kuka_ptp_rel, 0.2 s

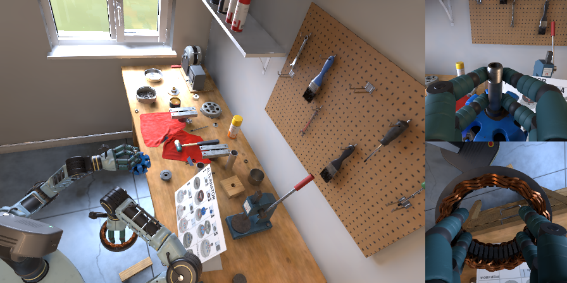R joints -54 146 92 119 126 -94 52, 314 -63 279, 0 1 -100, 82 57 0, 60, tips 17 -41 138, 19 35 138, -19 34 139, -19 -40 138. L joints 46 26 -22 128 -146 62 -68, 547 61 405, 82 -57 -1, -57 -82 0, 8, tips 18 11 130, 19 -13 131, -19 -14 131, -19 12 130. Torso joints 729. Base. Camera 34 -421 1281, 65 23 -72, 50 -84 19

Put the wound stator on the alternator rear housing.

R: PTP_REL {A1 0.03, A2 -0.08, A3 0.03, A4 0.09, A5 0.03, A6 0.01, A7 0.03}
R: GRIP(111.7)
L: PTP_REL {A1 0.03, A2 -0.03, A3 -0.04, A4 0.06, A5 -0.06, A6 0.07, A7 0.05}
L: GRIP(0.0)
SET_base({forward -4.2, left 3.2, turn_left 0.00})
